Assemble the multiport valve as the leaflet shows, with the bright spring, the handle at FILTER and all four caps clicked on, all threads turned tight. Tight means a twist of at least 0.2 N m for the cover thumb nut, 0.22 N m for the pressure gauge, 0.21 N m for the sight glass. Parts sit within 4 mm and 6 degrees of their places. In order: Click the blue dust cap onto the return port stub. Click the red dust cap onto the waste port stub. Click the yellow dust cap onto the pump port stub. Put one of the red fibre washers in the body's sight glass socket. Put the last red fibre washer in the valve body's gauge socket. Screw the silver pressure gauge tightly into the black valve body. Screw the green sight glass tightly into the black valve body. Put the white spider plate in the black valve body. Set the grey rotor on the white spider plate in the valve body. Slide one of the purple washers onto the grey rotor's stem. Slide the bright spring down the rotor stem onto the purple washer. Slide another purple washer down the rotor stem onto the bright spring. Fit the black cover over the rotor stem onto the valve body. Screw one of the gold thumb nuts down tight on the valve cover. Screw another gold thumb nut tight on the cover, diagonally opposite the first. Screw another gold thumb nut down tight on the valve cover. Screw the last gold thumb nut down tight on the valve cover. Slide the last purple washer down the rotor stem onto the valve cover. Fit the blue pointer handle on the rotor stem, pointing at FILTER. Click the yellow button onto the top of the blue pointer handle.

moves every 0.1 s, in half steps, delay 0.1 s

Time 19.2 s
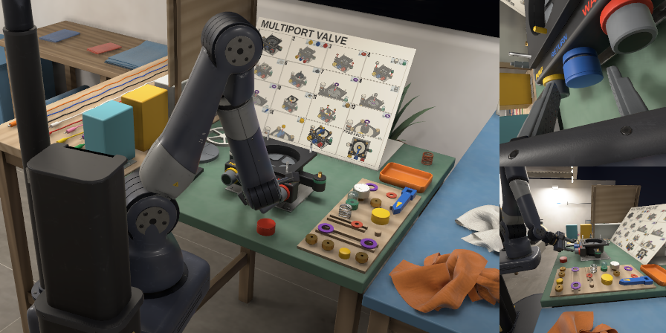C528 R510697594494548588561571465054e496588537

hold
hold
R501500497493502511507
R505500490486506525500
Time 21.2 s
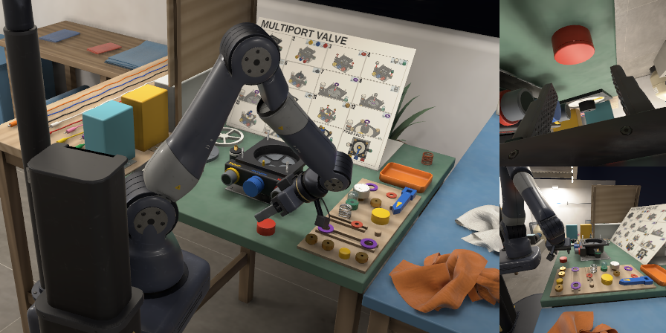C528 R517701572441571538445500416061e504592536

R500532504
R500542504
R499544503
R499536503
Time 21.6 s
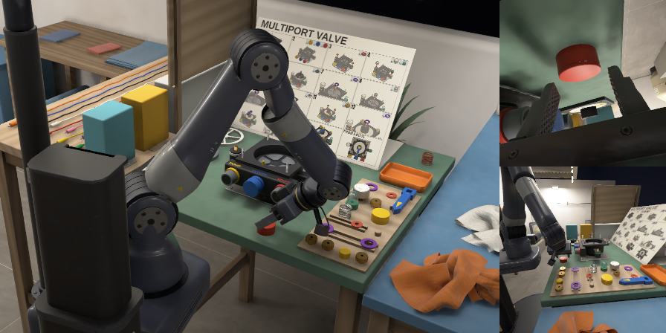C528 R517708572440570538446500416056e508595537

R499524503
hold
hold
R499500503499500498460
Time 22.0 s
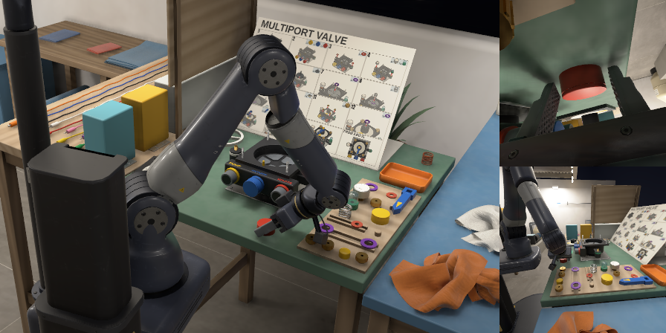C528 R517712572441571538446500416056e512598539

R499502503499500498460
R498500501500500500460
R498500501500500500490
R499500503500500500490
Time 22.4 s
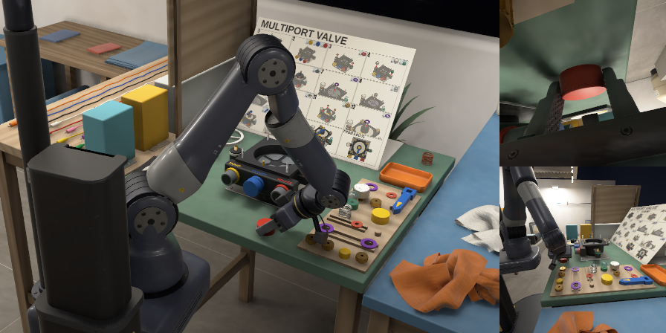C528 R517712572441571538445500416044e512598539

R499500503500500500490
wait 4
R499484503
R499468503503498497500
R501464508519488476500
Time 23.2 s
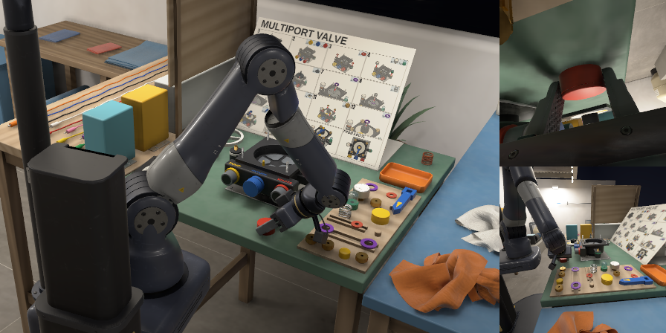C528 R517711572441571539445500416044e511597538

R503466514537476455500
R502476518544466439500
R506488521545462430500
R506494523541458425500
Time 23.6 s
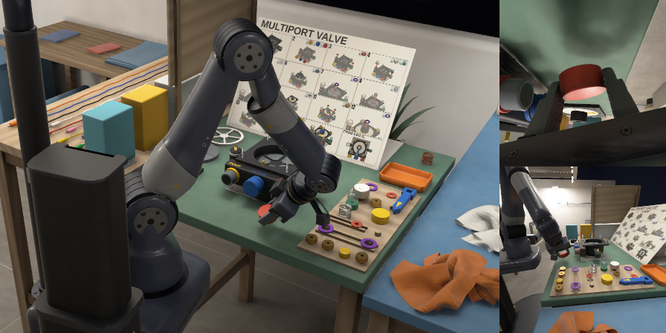C528 R518704575456577547465533413044e499589535

R506496521535458421500
R505496519529458421500
R505496519524460425500
R504498518518464427500
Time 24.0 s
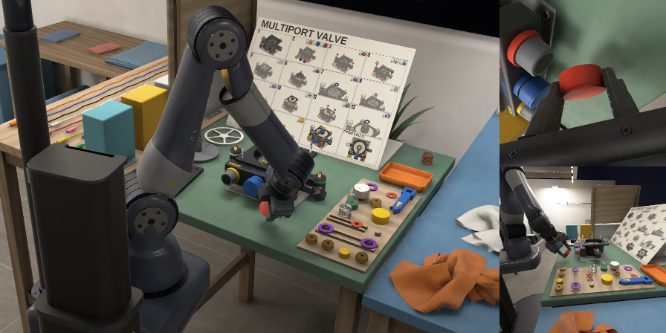C528 R519703579486579559521561423044e488584533

R504498516514468433500
R503496514509470437500
R504496516506474442500
R503498514504478454500
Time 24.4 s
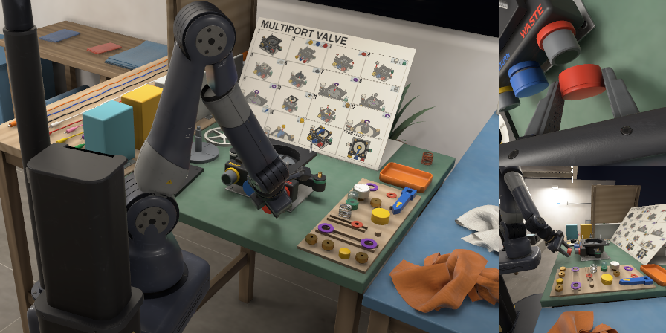C528 R521702582510574567566545440044e483582532

R501498508503486467500
R500498506501492480500
hold
hold
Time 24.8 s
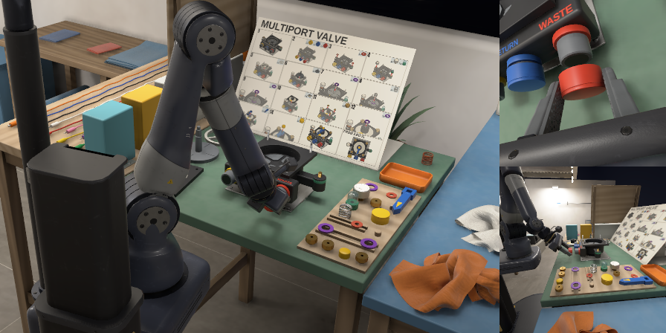C528 R521702584521568570582527449044e483582533

R503502508497498499500
R506502515496496500500
R507502519
R509500520
